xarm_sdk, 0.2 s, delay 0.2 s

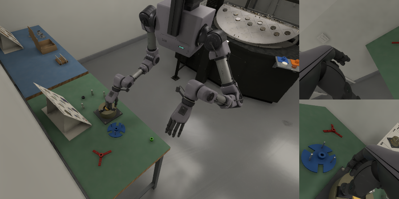R 394 -256 119, 3 1 -100, 100 3 3, 25, tips 15 27 125, 22 66 126, 5 67 125, -11 40 66, -27 38 59. L 441 270 409, 0 0 -100, -100 0 0, 96, tips 15 12 123, 26 -105 124, 5 -106 125, -16 -106 122, -40 -102 103. Base. Camera 997 478 1193, -57 -39 -72, -61 79 5
right.set_servo_cartesian([393.7, -255.8, 118.9, 178.4, -0.5, 92.0])
right.set_gripper_position(218)
right.move_thumb(14.7, 26.8, 124.6)
right.move_index(22.2, 66.3, 125.5)
right.move_middle(5.0, 66.7, 125.0)
right.move_ring(-11.3, 40.3, 65.7)
right.move_little(-27.1, 37.7, 59.4)
left.set_servo_cartesian([440.6, 269.8, 409.4, -180.0, 0.0, -90.0])
left.set_gripper_position(850)
left.move_thumb(15.0, 12.0, 123.1)
left.move_index(25.9, -105.4, 124.4)
left.move_middle(5.0, -106.2, 125.3)
left.move_ring(-16.1, -106.3, 121.7)
left.move_little(-39.7, -102.0, 103.2)
base.move(0.0, 0.0, 0.0)

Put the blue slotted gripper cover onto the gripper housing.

right.set_servo_cartesian([395.1, -247.4, 92.3, 178.4, -0.5, 95.0])
right.set_gripper_position(222)
right.move_thumb(14.6, 26.9, 124.6)
right.move_index(21.8, 65.8, 125.5)
right.move_middle(5.0, 66.9, 124.9)
right.move_ring(-11.6, 40.3, 64.9)
right.move_little(-27.3, 37.6, 59.5)
left.set_servo_cartesian([440.2, 269.5, 409.5, -180.0, 0.0, -90.0])
base.move(-0.2, -0.1, 0.0)
